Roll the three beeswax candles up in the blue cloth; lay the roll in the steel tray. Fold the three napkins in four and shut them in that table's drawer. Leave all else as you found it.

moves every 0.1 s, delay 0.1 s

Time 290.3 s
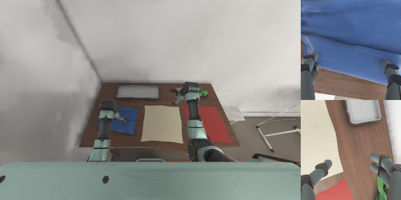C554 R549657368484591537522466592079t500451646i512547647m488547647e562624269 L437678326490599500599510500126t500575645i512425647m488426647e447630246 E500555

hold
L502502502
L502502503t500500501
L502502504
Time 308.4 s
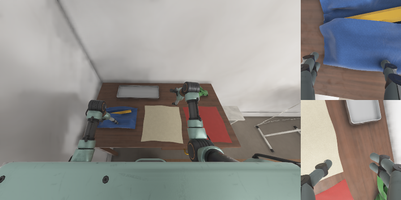C554 R549657368484591537522466592079t500451646i512547647m488547647e562624269 L421678325489599500599511499126t500574646i512425647m488426647e429628245 E500555

L501502494
L502502494
L502502494t500501500
L502502494
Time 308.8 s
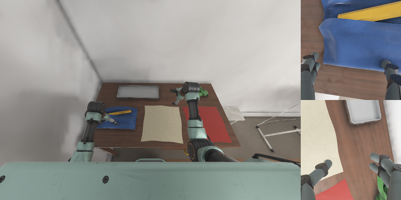C554 R549657368484592537522466592079t500451646i512547647m488547647e562624269 L420678322489599500599511500126t500575645i512425647m488426647e428628243 E500555

L502502494
L502502493
L502502493
L502502493t500499501
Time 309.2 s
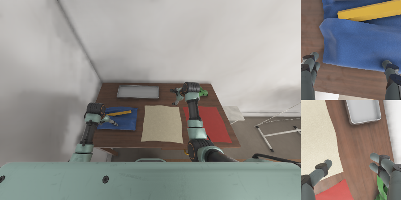C554 R549657368484592537522466592079t500451646i512547647m488547647e562624269 L421678320490599501599510500126t500576645i512425647m488426647e428628241 E500555

L501502494t500498501
L501502494
L501502493
L501503493t500497501
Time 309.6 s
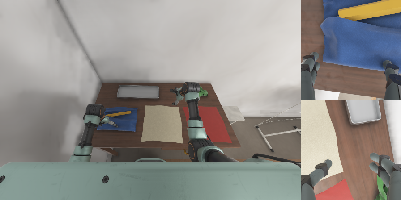C554 R549657368484591537522466592079t500451646i512547647m488547647e562624269 L421678318490600501600510500126t500577645i512425647m488426647e426628239 E500555

L501503493
L502503493t500496501
L502503493
L501503494t500496502
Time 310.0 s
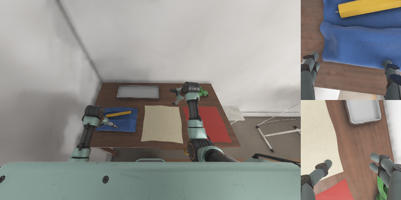C554 R549657368484591537522466592079t500451646i512547647m488547647e562624269 L421678316491600501600509500126t500576645i512425647m488426647e426627236 E500555

L501503494
L501503494t500496502
L501504494
L502504494
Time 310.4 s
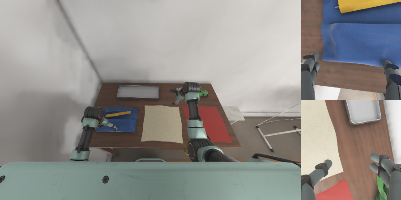C554 R549657368484591537522466592079t500451646i512547647m488547647e562624269 L421678314491600501600509500126t500576645i512425647m488426647e425627234 E500555

L502503493
L501503494
L501504495
L501504496
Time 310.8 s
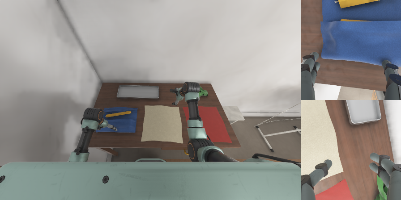C554 R549657368484591537522466592079t500451646i512547647m488547647e562624269 L421678312491600501600509499126t500575645i512425647m488426647e424627233 E500555

hold
hold
hold
hold
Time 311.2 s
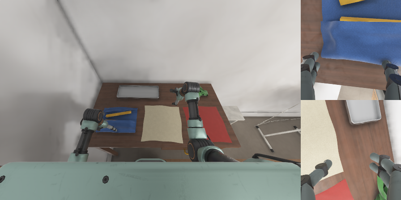C554 R549657368484591537522466592079t500451646i512547647m488547647e562624269 L421678311491600500600509499126t500575645i512425647m488426647e424627232 E500555

L502498500500500501500t500493501i500506500m500505500
L502495501500500502500t500494500
L502493502
L503492502t500501500
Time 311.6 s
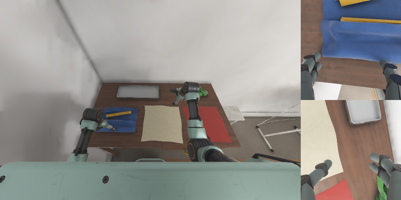C554 R549657368484592537522466592079t500451646i512547647m488547647e563624269 L421676311490599500599510499120t500569646i512432647m488431647e425627232 E500555

L502492502500500501500t500494502i500505502m500505502
L502494502500501501500t500499500i500501500m500501500
L503497504499508500500t500494501i500505501m500505501
L503499505498514499500t500497499i500505499m500504499
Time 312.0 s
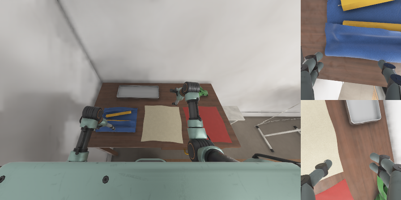C554 R549657368484591537522466592079t500451646i512547647m488547647e563624269 L421673313489599500599511495115t500566647i512434648m488434648e425627235 E500555

L504499506497516498500t500491499i500510499m500509499
L505499508498516498500t500492499i500509499m500509499
L506500510498515499500t500493499i500510499m500510499
L506500511498514499500t500494500i500511500m500511500
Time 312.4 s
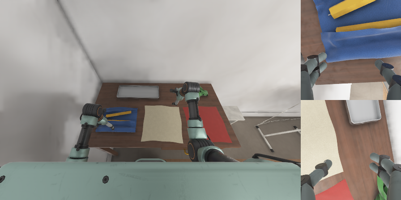C554 R549657368484592537522466592079t500451646i512547647m488547647e563624269 L422672316492600499596508473096t500557646i512444647m488443647e426627239 E500555

L507500512498513499500t500495500i500512500m500511500
L508500513499512499500t500494500i500513500m500512500
L508500513499512499500t500493500i500512500m500512500
L508500514499511499500t500492500i500512500m500512500
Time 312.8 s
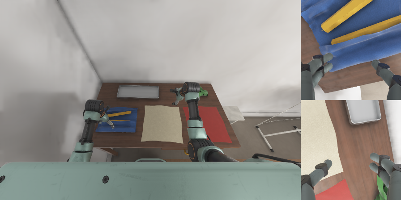C554 R549657368484592537522466592079t500451646i512547647m488547647e562624269 L424672322493600497588505453073t500550646i512460646m488458647e429628246 E500555

L508500515499511499500t500492500i500512500m500512500
L508500514498511500500t500491500i500512500m500512500
L508500514498510500500t500491500i500512500m500512500
L508500514499510499500t500489500i500512500m500512500
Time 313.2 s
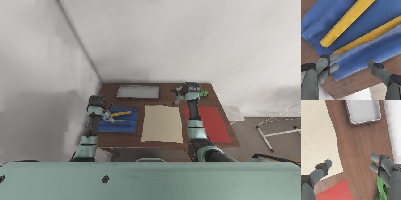C554 R549657368484591537522466592079t500451646i512547647m488547647e562624269 L427672328494600496580503441052t500541646i512472647m488471647e434628253 E500555

L508500513499511499500t500488500i500512500m500513500
L508500512499511499500t500487500i500507500m500512500
L508501512499510499500t500487500i500505500m500506500
L507501511499510499500t500487500i500504500m500504500
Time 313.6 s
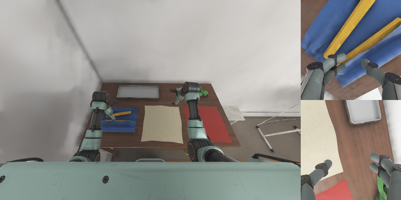C554 R549657368484591537522466592079t500451646i512547647m488547647e562624269 L430672335495600495569500427022t500525646i512485647m488486647e437627260 E500555

L506501509499510499500t500496499i500504499m500504499
L506501509499510499500t500492496i500509497m500508497
L507501509499510499500t500498499i500501499m500501499
L507501509499510499500t500492498i500503499m500504499
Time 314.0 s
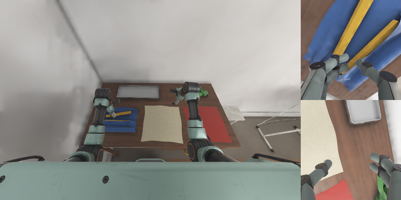C555 R549657368484591537522466592079t500451646i512547647m488547647e562624269 L432672339496600493557497418007t500516644i512491645m488491645e439625264 E500555

L506502509499509499500t500489497i500506498m500506498
L506503509499509499500t500486494i500509496m500510496
L506503508498510498500t500504502i500497501m500496501
L507503508498510498500t500507504i500492503m500492503
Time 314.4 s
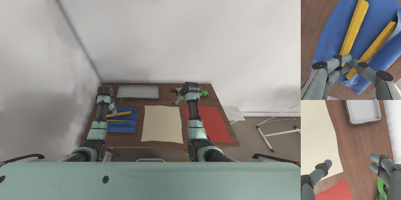C555 R549657368484591537522466592079t500451646i512547647m488547647e562624269 L434673343497600491544493410000t500506641i512495643m488496644e441624269 E500555

L507504509499509499500
L507504508499509499500i500496502
L506503508499509499500
L506504507499509499500
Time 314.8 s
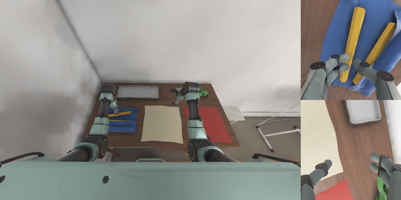C555 R549657368484591537522466592079t500451646i512547647m488547647e562624268 L436674347497599489531491405008t500513645i512487647m488488647e443621274 E500555

L506504507499509499500
L506504507499509499500
L505503507499508499500
L505504506499508499500
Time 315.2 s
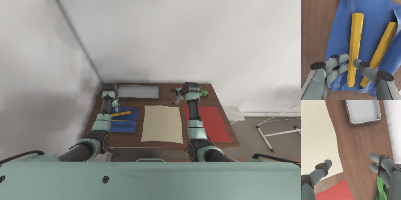C555 R549657368484591537522466592079t500451646i512547647m488547647e562624268 L438676351498599488519489402008t500513645i512487647m488488647e444619278 E500555

L505503506499507499500
L505503505499507499500
L505503505499507499500
L505503505500506499500
